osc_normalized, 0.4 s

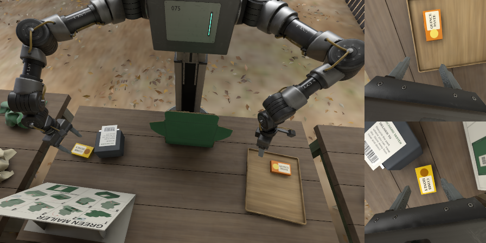R 554 -505 897, 4 26 -97, 99 -17 0, 78. L 492 379 904, 12 22 -97, 88 -47 0, 76. Base. Camera 889 29 1690, -54 -4 -84, -9 100 1

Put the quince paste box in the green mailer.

[0.000, 0.000, 0.000, 0.000, 0.000, 0.000, -0.41, 0.328, 0.517, -0.036, -0.007, 0.012, 0.576, -0.38, 0.000, 0.000, 0.000]
